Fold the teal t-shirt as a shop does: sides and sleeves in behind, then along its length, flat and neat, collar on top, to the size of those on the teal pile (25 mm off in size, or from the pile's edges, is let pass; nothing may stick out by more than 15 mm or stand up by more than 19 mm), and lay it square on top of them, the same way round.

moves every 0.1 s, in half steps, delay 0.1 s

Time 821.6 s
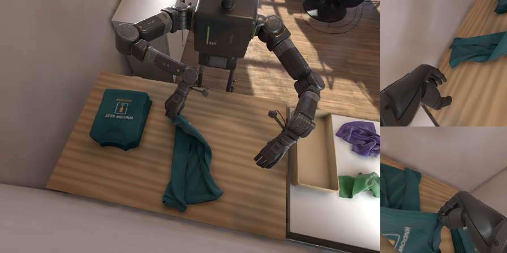C566 R480717359489598486441482421000t515540625i522552626m502547625r487547622l472549610e431651417 L578713308500600500572500569040t515481625i521426625m504426625r487425621l472424610e636689385

R472498524 L472498524 B508515500
R474498523 L474498523 B508515500
R475498525 L474498523 B508515500
R474498523e477498526 L474496523 B508515500
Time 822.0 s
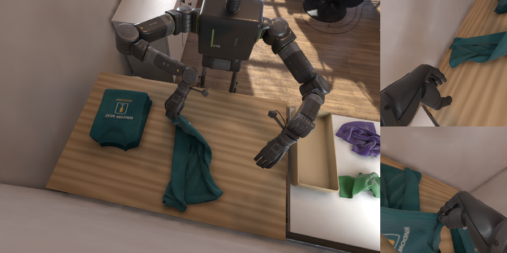C566 R480718359489598486441482421000t515540625i522552626m502547625r487547622l472549610e431652418 L578713308500600500572500569040t515481625i521426625m504426625r487425621l472424610e642690381

R474498523e478492527 L472496524 B508515500
R474498523 L474496523 B508514501
R475500522 L475500522 B508514500
R475496520 L475498522 B507513500
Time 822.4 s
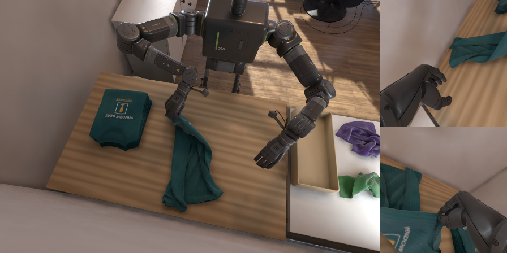C566 R481718359490598486441482421000t515540625i522552626m502547625r487547622l472549610e432651418 L578713308500600500572500569040t515481625i521426625m504426625r487425621l472424610e646690377

R475498522 L475498522 B507513500
R477498521 L477496521 B507513500
R479498520 L478496518 B507512500
R482498517 L482500517 B506511500
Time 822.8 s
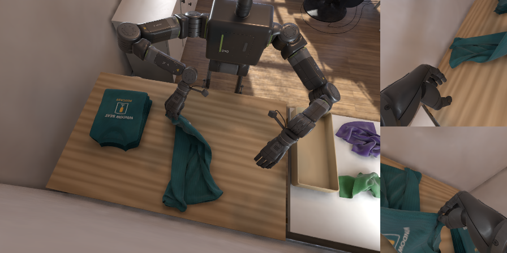C566 R480718359489598486441482421000t515540625i522552626m502547625r487547622l472549610e432652420 L578712308500600500572500569040t515481625i521426625m504426625r487425621l472424610e650691373

R482498517 L482498517 B505510500
R483498516 L482496517 B505510500
R486498516 L485496515 B505509500
R487498514 L489498513 B504508500
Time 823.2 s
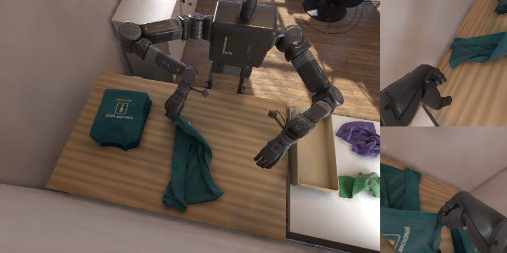C566 R480718359490598486441482421000t515540625i522552626m502547625r487547622l472549610e433654422 L578712308500600500572500569040t515481625i521426625m504426625r487425621l472424610e653692369

R488498511 L489500513 B503506500
R489498510 L489498513 B503505500
R491498509 L491498509 B503505500
R492498506 L494498506 B502504500
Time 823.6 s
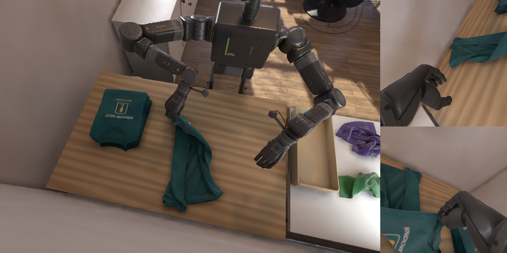C566 R480718359489598486441482421000t515540625i522552626m502547625r487547622l472549610e434654424 L578712308500600500572500569040t515481625i521426625m504426625r487425621l472424610e655692367

L497498504 B501503500
R500498504
hold
hold
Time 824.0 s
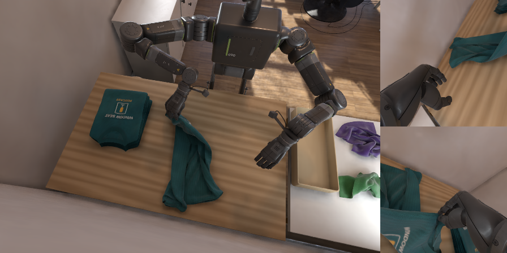C566 R481718359489598486441482421000t515540625i522552626m502547625r487547622l472549610e434655424 L578713308500600501572500569040t515481625i521426625m504426625r487425621l472424610e656692366

L499498503
hold
hold
hold
hold
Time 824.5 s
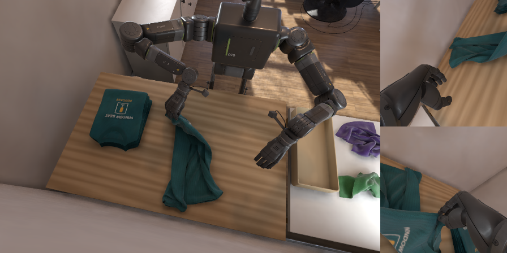C566 R481718359489598486441482421000t515540625i522552626m502547625r487547622l472549610e434655424 L578713308500600501572500569040t515481625i521426625m504426625r487425621l472424610e656692366

L501496502
R501496502
Re499508503 L501496502e500506496
R501496502e497514504 Le498514492
Re497518506 Le497518490
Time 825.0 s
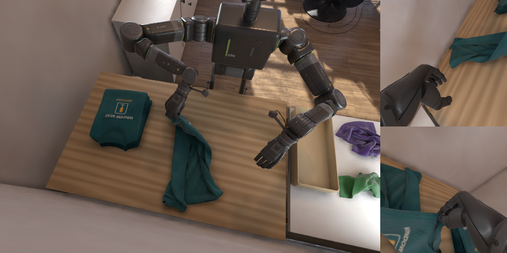C566 R481718359490598486441483421000t515540625i522552626m502547625r487547622l472549610e434655424 L578713308500600501572500569040t515481625i521426625m504426625r487425621l472424610e656692365

Re497518506 L499490503e496516488
R501494502e496522505 Le497520486
Re496526505 Le497522486
Re496528505 Le496524484
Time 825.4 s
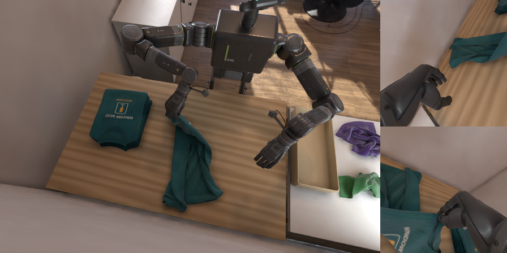C566 R481717359490598486441482421000t515540625i522552626m502547625r487547622l472549610e433661426 L578712308500600501572500569040t515481625i521426625m504426625r487425621l472424610e655698362

Re497528504 Le495524482
Re496530502 Le495526482
Re496530502 Le493524483
R499498503e497528499 L502498504e494522485
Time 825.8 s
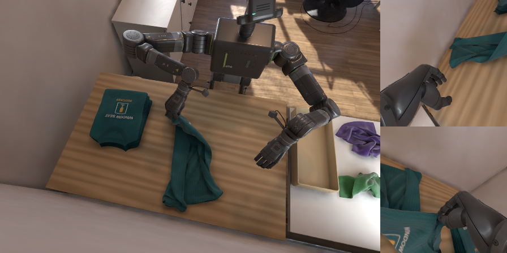C566 R481717359489598486441482421000t515540625i522552626m502547625r487547622l472549610e433666426 L578712308500600500572500569040t515481625i521426625m504426625r487425621l472424610e654702359

Re497526499 Le494520485
Re499522498 L501498502e494518485
R501500502e499518498 Le495514487
Re499512498 L501500502
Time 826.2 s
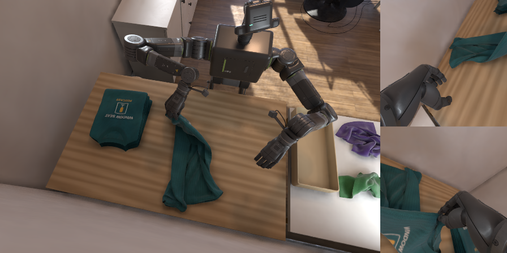C566 R480718359489598486441482421000t515540625i522552626m502547625r487547622l472549610e432672426 L578712308500600500572500569040t515481625i521426625m504426625r487425621l472424610e653707356

hold
hold
hold
hold
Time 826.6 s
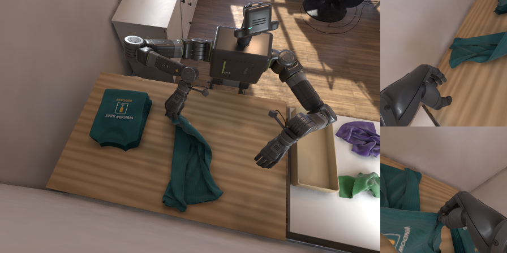C566 R480717359489598486441482421000t515540625i522552626m502547625r487547622l472549610e432673426 L578712308500600500572500569040t515481625i521426625m504426625r487425621l472424610e653707355

hold
hold
hold
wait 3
L492504493t500497500r500503500l500502500
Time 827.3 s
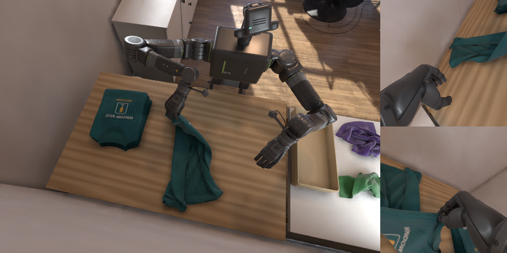C566 R480718359489598486441482421000t515540625i522552626m502547625r487547622l472549610e432673426 L578713308500600500572500569040t515481625i521426625m504426625r487425621l472424610e653708355

L484508486500502500500t500493499i500502500m500501500
L476512481t500497500m500502500r500501500l500501500
R501498502 L475512479498502501500t500496499m500501500r500501500l500501500
L473514478t501491498i500504499m500502499
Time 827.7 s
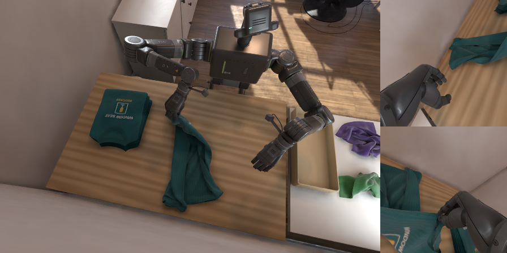C566 R480718359489598486441482421000t515540625i522552626m502547625r487547622l472549610e432673426 L574715305500600501573500568034t515476624i521428625m504427625r487427621l472425610e650708354

L473518478498502501500t501500500i500501500m500500501
L471522475t500504501m500501501
L470522473498502501500
L465524473498504501500m500501500
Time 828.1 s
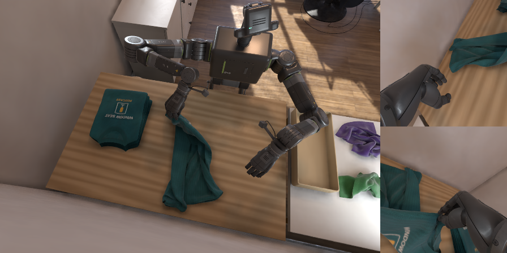C566 R480718359489598486441482421000t515540625i522552626m502547625r487547622l472549610e432673426 L567719299499600500574500567032t515475624i521429625m504428626r487428621l472426610e644709352

L466526475498504501500
L465530473
L467530472498504501500
L465534473
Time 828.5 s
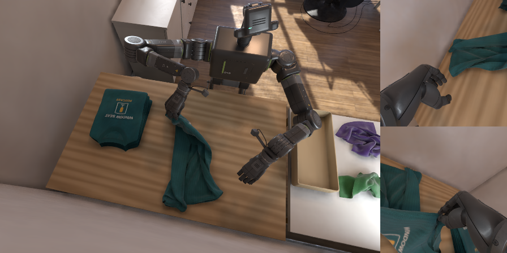C566 R480718359489598486441482421000t515540625i522552626m502547625r487547622l472549610e432673426 L560726293499600500576501565034t515477624i521429625m504428626r487428621l472426610e637711350

L465536473499504503500
L466536475
L466538475498504501500
L467538477
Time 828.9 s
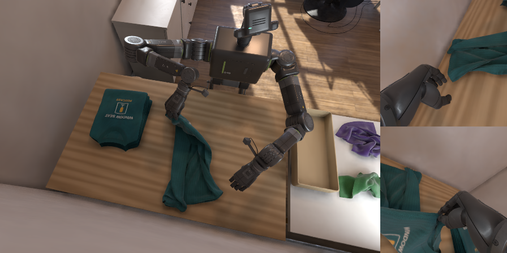C566 R480718359489598486441482421000t515540625i522552626m502547625r487547622l472549610e432673426 L551735286498600499578502563034t515477624i521429625m504428626r487428621l472426610e626714348

L468538478498504501500
L469538480
L471538479498502501500
L474538480498502501500
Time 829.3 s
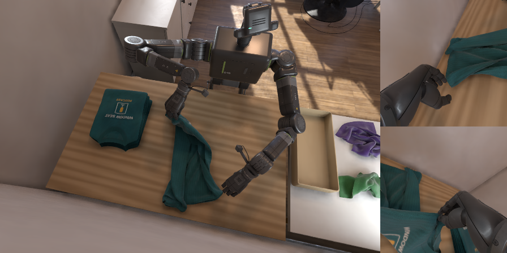C566 R480718359489598486441482421000t515540625i522552626m502547625r487547622l472549610e432673426 L545743282498600499579502561034t515477624i521429625m504428626r487428621l472426610e620716348

L475536484498502501500
L474536485
L474536485
L480536488
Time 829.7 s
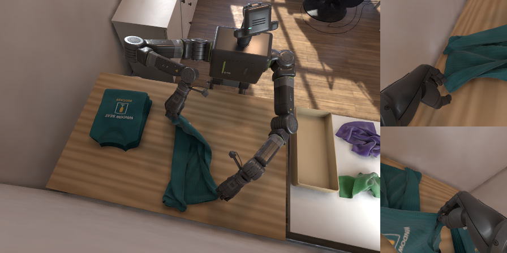C566 R480718359489598486441482421000t515540625i522552626m502547625r487547622l472549610e432673426 L538751277498600499580503560034t515477624i521429625m504428626r487428621l472426610e612717348

L486534491
L494532497
L497530499
L503528501
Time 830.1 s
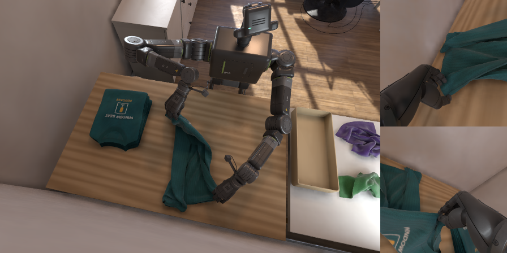C566 R480718359490598486441482421000t515540625i522552626m502547625r487547622l472549610e432673426 L535759276498600499580503560034t515477624i521429625m504428626r487428621l472426610e606719349

L504524503
L503516501
hold
hold
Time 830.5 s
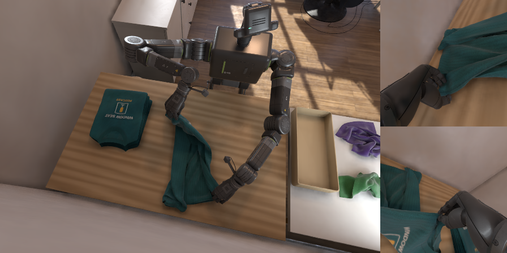C566 R480718359489598486441482421000t515540625i522552626m502547625r487547622l472549610e432673426 L535764275497600498580503560034t515477624i521429625m504428625r487428621l472426610e605721350

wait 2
Lt500497500i500502500m500503500r500502500l500502500
L501502502t500495500i500504500m500505500r500504500l500505500
L500502500t500495500m500505500
L500504500t500495500i500504500m500505500r500504500l500505500
L500504500t500495500i500504500m500505500r500504500l500506500
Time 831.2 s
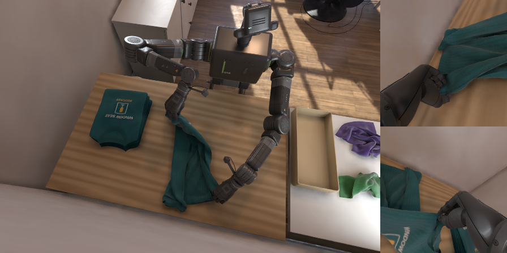C566 R480718359490598486441482421000t515540625i522552626m502547625r487547622l472549610e432673426 L535764275497600498580503560025t515473624i521433625m504433625r487432621l472431610e604721350

L500504500i500504500m500505500r500504500l500506500
Lt500496500i500504500m500505500r500504500l501506500
L503504501t500495500i500504500m500505500r500504500l501506500
L503504501t500495500i500504500m500505500r500504500l500506500
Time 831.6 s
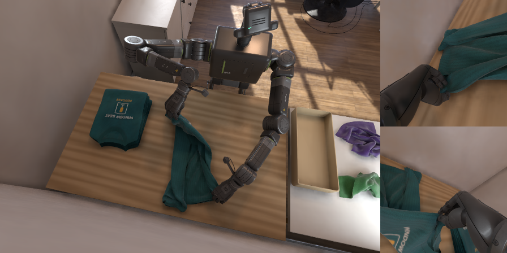C566 R480718359490598486441482421000t515540625i522552626m502547625r487547622l472549610e432673426 L534764275497600498580504560016t515468625i521438625m504438625r487437621l472438610e603720350

L501504502t500495500i500504500m500505500r500504500l500506500
L501506502t500494500i500504500m500505500r500504500l500506500
L502506499t500494499i500504500m500505500r500504500l500506500
Lt500493499i500505500m500505500r500504500l500506499
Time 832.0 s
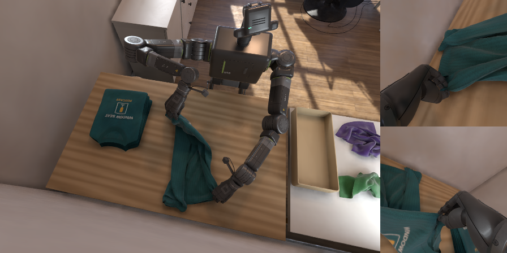C566 R480718359490598486441482421000t515540625i522552626m502547625r487547622l472549610e432673426 L534764274497600498580504560007t515464625i521442625m504442626r487442621l472445610e602720350

L503506501t500492499i500505500m500506500r500504500l500505499
L503506501i500505500m500504500r500504500
L503506501t500497499i500506499m500501499r500504500
L503508501i500507499r500504500
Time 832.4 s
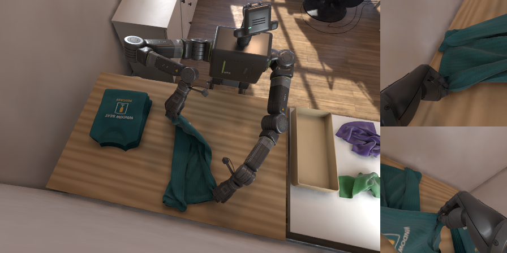C566 R480718359489598486441482421000t515540625i522552626m502547625r487547622l472549610e432673426 L533764274497600498580504560002t515462626i521445626m504445626r487446621l472451609e601719350

Lt500495499i500505499m500502499r500505500
Lt501481493i499508496m501506498r500505500
Lt503468486i498514493m501509497
Lt505459478i498520489m501511495
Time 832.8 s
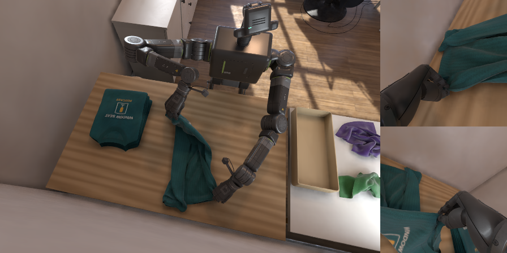C566 R480718359489598486441482421000t515540625i522552626m502547625r487547622l472549610e432673426 L533764274497600498580504560000t515462625i521447626m504446625r487452621l472451609e601719350

hold
Lt505461479
Li499522490
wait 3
L506498503500500500500
L506488503
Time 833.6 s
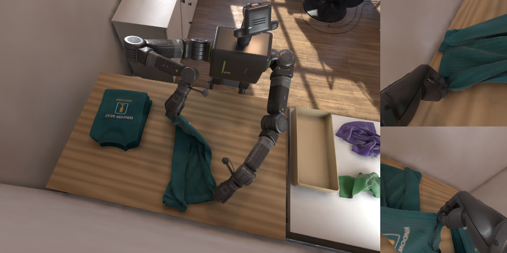C566 R480718359490598486441482421000t515540625i522552626m502547625r487547622l472549610e432673426 L533764274497600498580504560000t515460625i521446626m504446625r487453621l472451609e601719350

L509476504501498502500
L509466504499498503500
L512462505499498503500
L514460506498496501500e528492492
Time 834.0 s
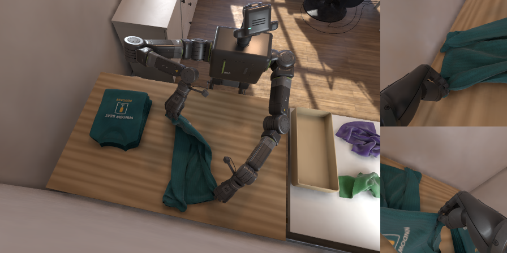C566 R480718359490598486441483421000t515540625i522552626m502547625r487547622l472549610e432673426 L534760274496600498579504561000t515460625i521446626m504446626r487453621l472451609e604719350

L516460505496496502500e532492492
L518462504497494504500
L521460505497494504500
L521464505499494503500
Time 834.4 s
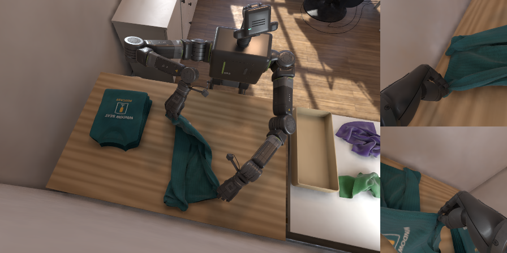C566 R480718359489598486441482421000t515540625i522552626m502547625r487547622l472549610e432673426 L537752275495600496577507563000t515460625i521446626m504446626r487453621l472451609e611718348

L521468505499494503500
L522470504499494503500
L520476503499496503500
L517480502498498501500
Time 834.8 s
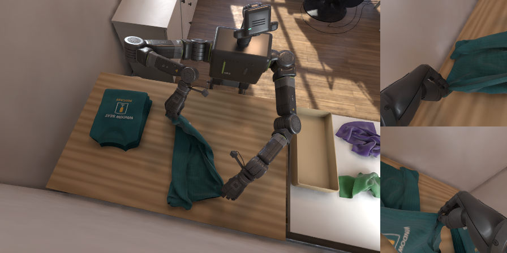C566 R480718359490598486441482421000t515540625i522552626m502547625r487547622l472549610e432673426 L541745275493600494574509567000t515460625i521446626m504446626r487453621l472451609e616717348

L509488504498498501500
L504494503
hold
hold
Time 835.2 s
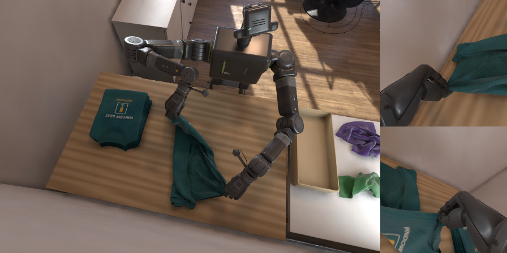C566 R480718359490598486441482421000t515540625i522552626m502547625r487547622l472549610e432674426 L543743276492599493573510568000t515460625i521446626m504446626r487453621l472451609e618717348

hold
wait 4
R499490498498498501500 L512482501497498504500
R494484494496496502500 L522466499496494505500
R494478492495496503500 L530458500494494506500
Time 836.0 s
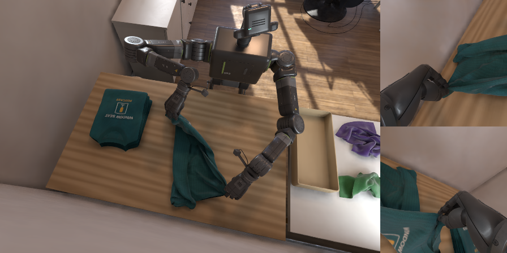C566 R480717358489598485442482421000t515540625i522552626m502547625r487547622l472549610e432674426 L544740275491599492572512568000t515459625i521446626m504446626r487453621l472451609e619717348

R495478491495496503500 L528458501494494506500
R494478489495496503500 L528458501496494505500
R494478489496496505500 L528456501496494505500
R494478489496498505500 L526456502494494506500
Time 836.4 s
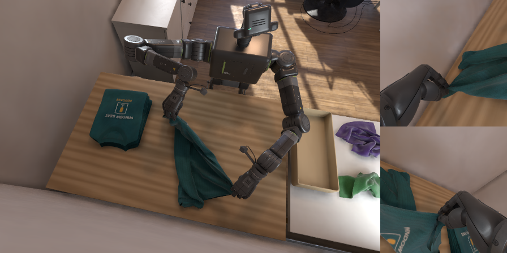C566 R478713356488597481445478420000t515540625i522552626m502547625r487547622l472549610e431674428 L550732275488599488568517571000t515459625i521446626m504446626r487453621l472451609e625715348

R493476488495498503500 L526456502494494506500
R493476488495496503500 L526456502494494506500
R492476489495496503500 L528454501494492506500
R493476488495496503500 L526454502496492505500
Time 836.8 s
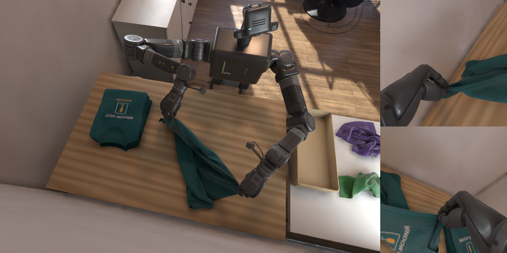C566 R476708352486596478447474419000t515540625i522552626m502547625r487547622l472549610e431674429 L555723275485597482564523573000t515459625i521445626m504446626r487453621l472451609e630714348

R495476487495496503500 L528454501496494505500e524482503
R495474487495496503500 L527452504493494504500
R494474485495496503500 L529452503494494506500
R494474485495496503500 L527452504494494506500
